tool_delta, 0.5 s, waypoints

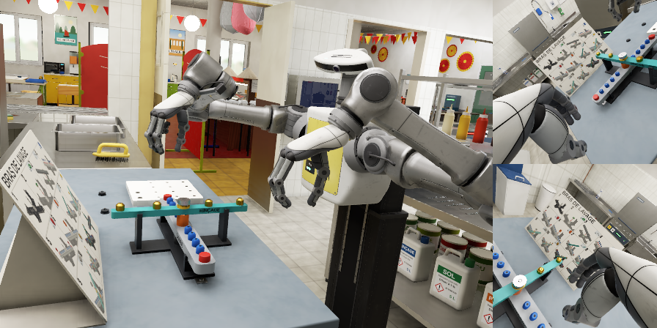R -184 207 1014, 0 100 0, -74 0 -67, 40, tips 14 23 134, 25 79 136, 7 79 135, -11 44 71. L 116 221 708, 0 100 0, 99 0 12, 36, tips 14 -24 134, 25 -77 135, 7 -77 135, -11 -77 131. Base. Camera 440, 2 23 97, 100 -9 0

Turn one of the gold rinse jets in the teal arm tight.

done
